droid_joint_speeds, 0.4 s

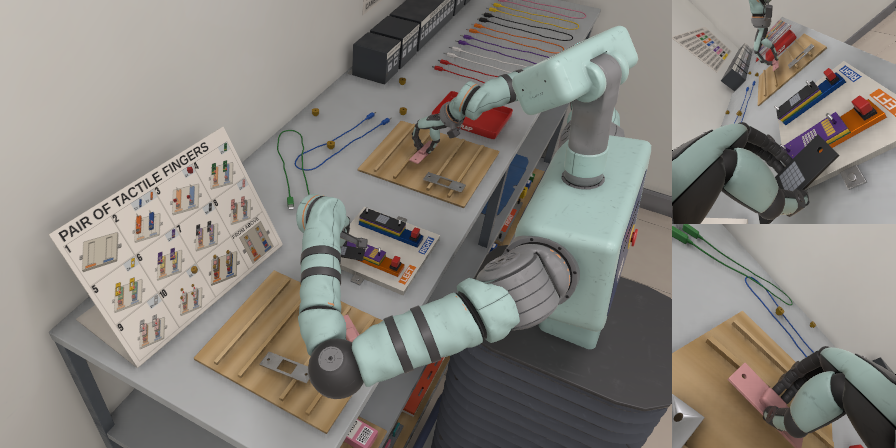R joints 34 91 -34 128 68 -71 86, 461 -339 906, 3 -1 -100, 99 -10 3, 13, tips 13 26 104, 17 52 105, 3 53 105. L joints 55 57 -38 115 108 -81 10, 455 120 929, -2 -1 -100, -30 96 -1, 29, tips 13 -19 104, 17 -60 105, 3 -61 105. Torso joints 215. Base. Camera 15 927 1847, 36 -64 -68, -87 -50 1

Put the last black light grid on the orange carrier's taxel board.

[0.00, 0.00, 0.00, 0.00, 0.00, 0.00, 0.00, 1.00, 0.000, 0.000, 0.000, 0.000, 0.000, 0.000, 0.000, 0.000, 0.000, 0.25, -0.36, -0.22, -0.16, 0.20, -0.18, -0.29, 0.82, 0.000, 0.000, 0.000, 0.000, 0.000, 0.000, 0.000, 0.000, 0.000, 0.000, 0.000, 0.000, 0.000]
